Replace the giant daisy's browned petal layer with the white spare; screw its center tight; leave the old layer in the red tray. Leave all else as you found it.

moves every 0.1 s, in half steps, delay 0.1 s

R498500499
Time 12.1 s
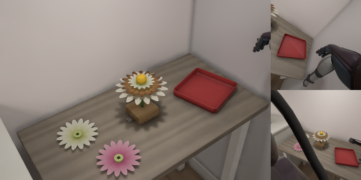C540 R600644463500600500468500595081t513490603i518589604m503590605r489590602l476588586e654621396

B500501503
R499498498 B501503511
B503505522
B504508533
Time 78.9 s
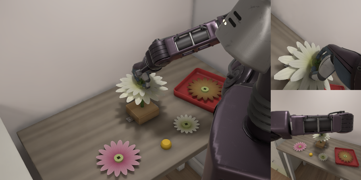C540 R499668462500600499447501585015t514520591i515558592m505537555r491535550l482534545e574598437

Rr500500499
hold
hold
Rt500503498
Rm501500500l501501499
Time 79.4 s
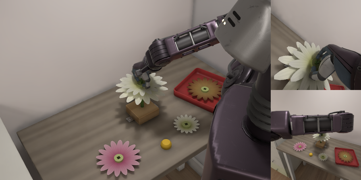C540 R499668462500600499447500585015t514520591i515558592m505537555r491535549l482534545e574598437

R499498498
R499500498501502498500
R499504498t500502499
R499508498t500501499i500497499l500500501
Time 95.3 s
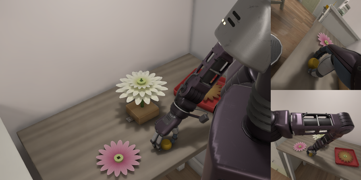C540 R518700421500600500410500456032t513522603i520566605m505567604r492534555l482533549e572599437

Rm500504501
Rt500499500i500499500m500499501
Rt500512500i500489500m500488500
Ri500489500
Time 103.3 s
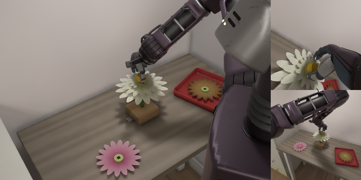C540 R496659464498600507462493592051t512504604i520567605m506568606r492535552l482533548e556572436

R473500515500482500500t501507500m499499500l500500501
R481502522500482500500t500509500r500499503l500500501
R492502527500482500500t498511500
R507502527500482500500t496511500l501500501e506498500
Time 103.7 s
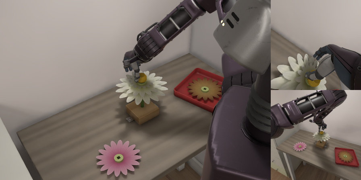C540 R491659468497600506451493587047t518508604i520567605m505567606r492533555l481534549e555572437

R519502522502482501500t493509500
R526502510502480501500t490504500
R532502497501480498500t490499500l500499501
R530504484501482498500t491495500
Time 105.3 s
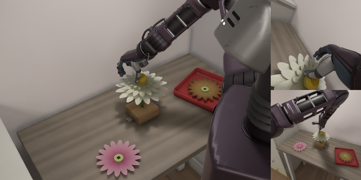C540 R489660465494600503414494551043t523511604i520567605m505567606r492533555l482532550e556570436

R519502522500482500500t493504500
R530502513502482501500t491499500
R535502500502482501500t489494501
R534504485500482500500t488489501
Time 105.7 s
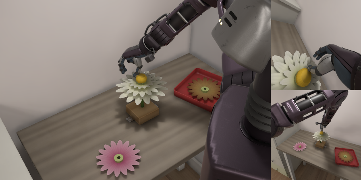C540 R492659469494600503408493540030t515525603i520567605m505567606r492533555l482532550e558570436

R527504472498480499500t492485501
R514502465498482499500t497483501
R503500461500482500500t503485501
R492500462500482500500t506490501
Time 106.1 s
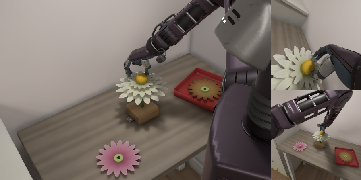C540 R496660464494600502404493527047t503508603i520567605m505567606r492533555l482532550e561569435

R484500468500482500500t509496501
R477502479500482500500t509502501
R470502487500482500500t508506501
R469502499500482500500t505509501
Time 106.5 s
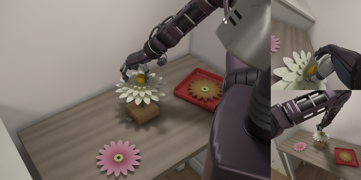C540 R492660459493600501401493514055t514500604i520567605m505567606r492533555l482532550e558569436

R472502511500482500500t501512500
R481502522500482500500t497514500
R494502529500482500500t494512500
R508502529500482500500t493506500
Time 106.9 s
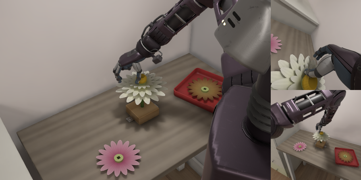C540 R487660461493600500400493501039t522516604i520567605m505567606r492533555l482532550e552571436

R521502523500482500500t490500500
R530504513500482500500t488495500
R535504502502482501500t489490501
R533502487500482500500t494486501
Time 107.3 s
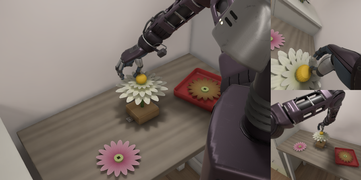C540 R492660465493600500401493489032t508523603i520567605m505567606r492533555l482532550e553572437

R528500475500482500500t499485501
R520498468500482500500t504487501
R512498466500482500500t508492501
R517498471498482499500t510497501
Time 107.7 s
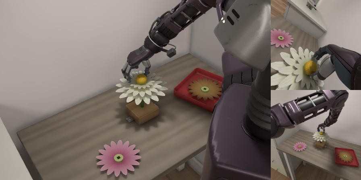C540 R496660460493600499403493476050t505504603i520567605m505567606r492533555l482532550e556572437

R524498482498484499500t510502501
R521500498501490496500t506505501
R512502510502496492500t501506501
R500502515503500490500t499505500
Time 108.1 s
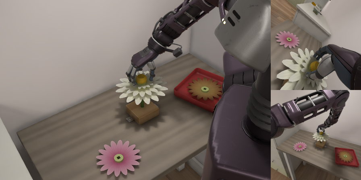C540 R500660459496600498405496468046t514508605i520567605m505567606r492533555l482532550e556571436

R491500516505500491500
R491500510
R495498503501500498500
hold
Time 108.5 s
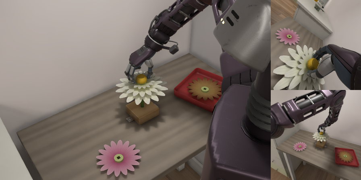C540 R499660462500600500405500468043t513511605i520567605m505567606r492533555l482532550e552571436

hold
R501500496t499505500i500495500m500494500
R503500497500502500500
Ri500495500m500494500
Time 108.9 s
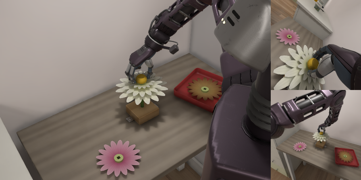C540 R499661462500600500405500468036t512515605i520564606m505562606r492533555l482532550e552571436

R501498496500504500500t500504500i500494500m500494500
R501498496500506500500t500504500i500494500m500499500
R501498498500514500500t500501500i500494500
R501500498502542501500t501505499i499497499m500495498
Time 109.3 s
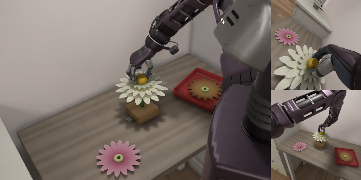C540 R499660462500600500404500474031t512517605i521559606m505561606r492533555l482532550e553570436

R501500498502572501500t502516496i498492497m500489496r500501498l500501498
R501498496500590500500t502518496r500500497l501500498
R501498498500592500500t503520495i499491498m500491497l501500498
R501498498500592500500t504522494i499489498m500489497r500500498l501500498
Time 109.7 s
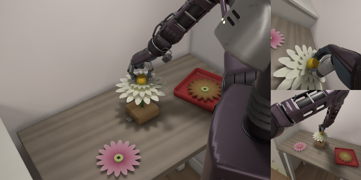C540 R499661462500600500405500531027t511518604i520558605m505558605r492533553l482533548e559566434

R499498498500592500500t505523493i498488497m500489496r500500498e514510502
R499498498500592500500t505524492m500487495r500500498l500500498
R501500498502588501500t507527491i498486496m500486495r500500498l500500498e491520508
R501498498502574499500t509528490m499485494r500500498
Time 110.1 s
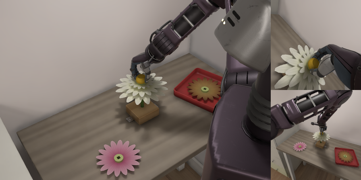C540 R499661461499600500444500583026t507520604i521557605m506559605r492533551l482533546e560569435

R501498498501554498500r500500498l500501498
R502498499500532500500t514527490m499484493r500501498
R502498499
Rt517527490l500501499
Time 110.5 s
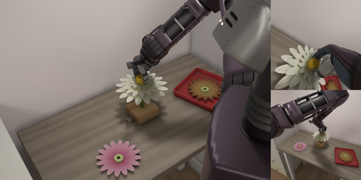C540 R499661462499600500466500594025t504520603i522556605m507559605r492534548l482534544e557571436

R501498496500500500500
Rt518528489i496487495m498483493r500501499
hold
R501498498t519528489i496486495
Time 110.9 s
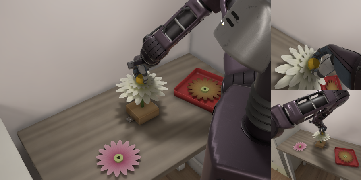C540 R499661461499600500465500594025t506520603i522557605m506559605r492535547l482535543e558571436

hold
R501498498500504500500t519528489r499501499
R501498498500512500500
R499498496500518500500
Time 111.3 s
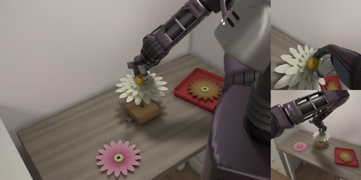C540 R499661462499600500467500595026t508520604i522557605m506559605r491536547l482535543e557571436

R499498496500522500500
R499498496500520500500
hold
R499498496500506500500
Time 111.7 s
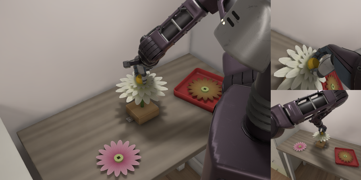C540 R499661462499600500478500597026t507520604i522557605m506559605r491536547l482535543e555572436

Rt519529489i495484495m498483493
hold
Rt513519495i497489497m499489496
R501496498t503505499i500497499m501497499
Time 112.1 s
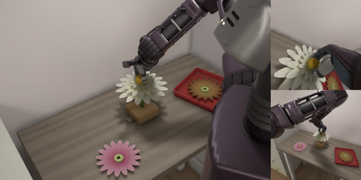C540 R499661461499600500478500597026t507520604i521558605m505559605r491536547l482535543e555572436

Rt500499500i501501500m501501500
R501494496t501497500i501503500m501503500
R499490496t502493500i500506500m500506500r500500501l500500501
R501484498t505481499i499519499m499519499r500500503
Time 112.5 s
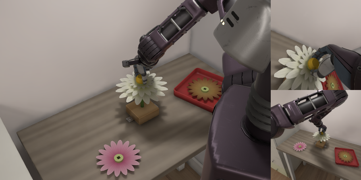C540 R499660461499600500479500598034t507516604i522562605m507563605r491536547l482535543e555571436

R501472498t504482500i498521499m499519499r501497504l501498504
R501454496t504489501i498512500m499510500r500499505l500499503
R505436489t502497501r500500503e514450479
R515420477r500500502l500500501e523436469
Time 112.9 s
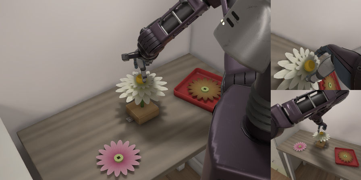C540 R499651461499600500479500598068t512499605i520580605m505579605r492534552l481534547e558565434

R522416467i500499500r500500502l501500501e532432461
R525424464
R523438465r500500502l500500501
R516458473l500500501
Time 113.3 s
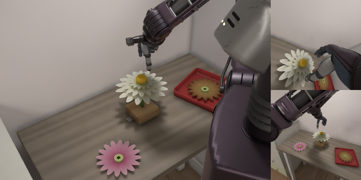C540 R504635454499600500479500598067t512499605i520579605m505579605r492534554l482534548e565552426

R509474484l500500501
Rr500500501l500500501
R499496496
hold
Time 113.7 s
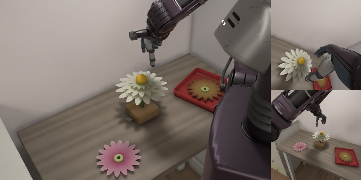C540 R506632452499600500479500598067t512499605i520579605m505579605r492534556l482534549e567549423

hold
hold
hold
R496500499
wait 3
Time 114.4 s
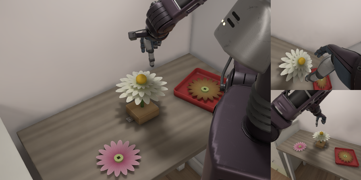C540 R505632452499600500479500598067t512499605i520579605m505579605r492534556l482534549e566549424

hold
hold
R499498498
hold
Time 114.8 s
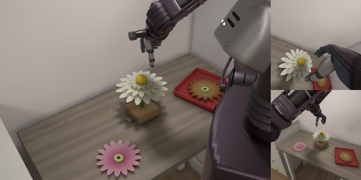C540 R505632452499600500479500598067t512499605i520579605m505579605r492534556l482534549e566549423

hold
hold
hold
hold
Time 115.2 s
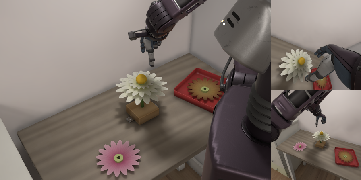C540 R505632452499600500479500598067t512499605i520579605m505579605r492534556l482534549e566549423

done
